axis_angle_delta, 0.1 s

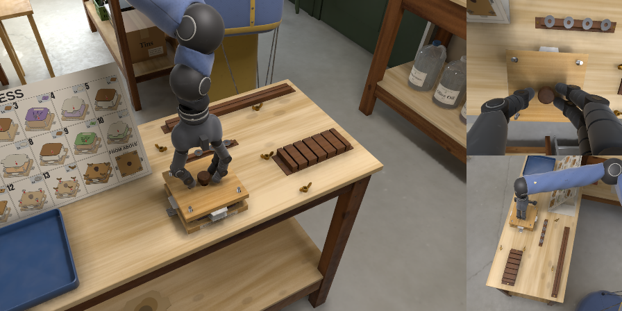R 949 -253 951, 1 3 -100, -26 96 2, 37, tips 0 -30 182, 15 30 181, -15 29 182. Base. Camera 1572 -300 1626, -70 14 -70, 20 98 0

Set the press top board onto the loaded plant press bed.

position: 0.0 -0.1 -0.2; rotation: 0.11 0.99 0.11 0.1; gripper: 14.2; thumb: 0.0 -5.5 -0.2; index: 0.0 5.3 0.0; middle: 0.0 5.4 -0.1
